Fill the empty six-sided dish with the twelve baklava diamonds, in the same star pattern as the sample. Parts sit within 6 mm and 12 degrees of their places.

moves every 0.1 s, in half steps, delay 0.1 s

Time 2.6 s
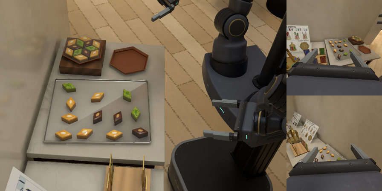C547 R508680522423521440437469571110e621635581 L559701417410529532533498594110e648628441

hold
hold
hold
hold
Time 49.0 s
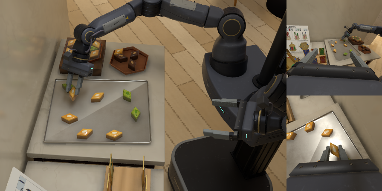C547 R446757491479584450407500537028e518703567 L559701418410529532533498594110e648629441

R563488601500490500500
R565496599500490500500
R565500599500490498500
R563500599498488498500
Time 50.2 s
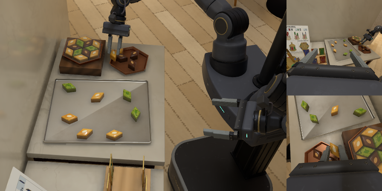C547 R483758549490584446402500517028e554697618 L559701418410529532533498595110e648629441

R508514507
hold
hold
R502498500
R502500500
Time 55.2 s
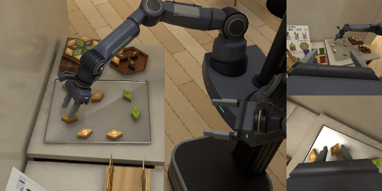C547 R443762467458587474447500585045e518695540 L559701418410529532533498595110e648628441

hold
hold
R502512500
R502524500500502500497
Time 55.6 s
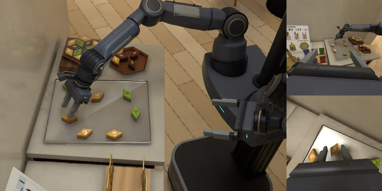C547 R442762467458587474447500585045e518695541 L559701418410529532533498595110e648628441

R502532500
R502530500
R504524502
R502514502500500500497
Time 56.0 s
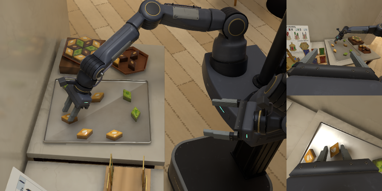C547 R443768467458587474448500585042e518699540 L559701418410529532533498595110e648628441

R502504502
R502500500500500502497
hold
R502498502500500500497
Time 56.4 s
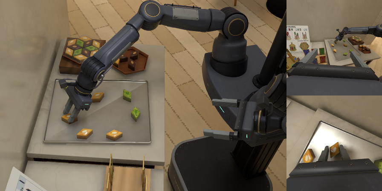C547 R443770467457587474448500585036e517699540 L559701418410529532533498595110e648628441

hold
R502498502500500500497
hold
hold
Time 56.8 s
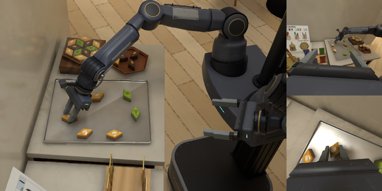C547 R443770467457587474448500585032e517699540 L559701418410529532533498595110e648628441

hold
hold
R500480502498500500497
R504462506498500500496
R520446527500502500508
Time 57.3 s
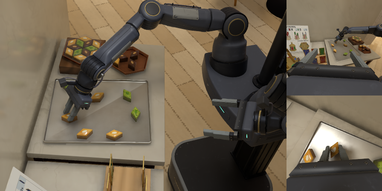C547 R443767467457586474448500585030e517699540 L559701418410529532533498595110e648628441

R539446551500504500500
R553460576500506500508
R562480590500506500500
R568494597500506498500
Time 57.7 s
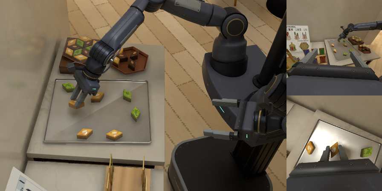C547 R451758479456586475451500587028e519687552 L559701418410529532533498594110e648628441

R570500597500506498500
R570500597500508498500
R568500595500508498500
R568500595500506500500
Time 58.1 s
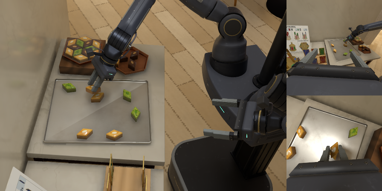C547 R465758498455586477455500589028e527674570 L559701418410529532533498594110e648628441

R568500595500506500500e554456566
R570500597500506500500e558458562
R566500595500506498500e562458554
R566500595500508498500e567456547
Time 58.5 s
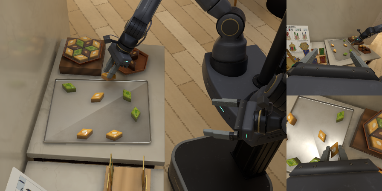C547 R479758518454586479459500591028e539664584 L559701418410529532533498594110e648628441

R564500591500508500500e568460539
R561502582500506500500
R550506568500504500500
R535508548
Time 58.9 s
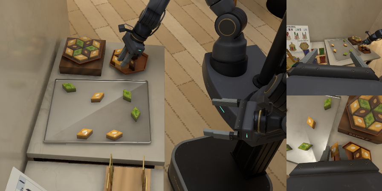C547 R491759536453586481463500593028e553656592 L559701418410529532533498595110e648629441

R522510530502502500500
R511508515
hold
hold
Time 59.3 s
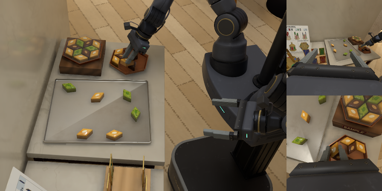C547 R495761542453587483464500593028e557654594 L559701418410529532533498595110e648629441

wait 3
R502498498
hold
R502498498
hold
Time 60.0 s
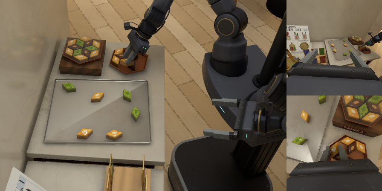C547 R495761542453587483465500593028e557654594 L559701418410529532533498595110e648628441

hold
R502508500
R502520500
R502528500
R500530500
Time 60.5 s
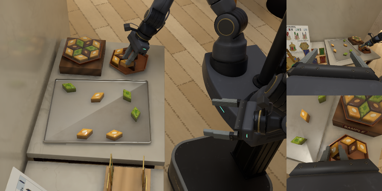C547 R495763542453587483464500593028e556656595 L559701418410529532533498595110e648629441

R502528500
R502522500
R502512500
R502506500500500500513
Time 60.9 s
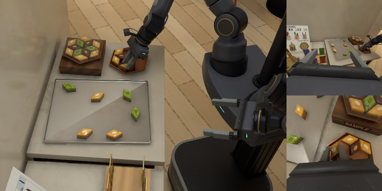C547 R495769542453587483464500593028e552661598 L559701418410529532533498595110e648628441

hold
hold
hold
hold
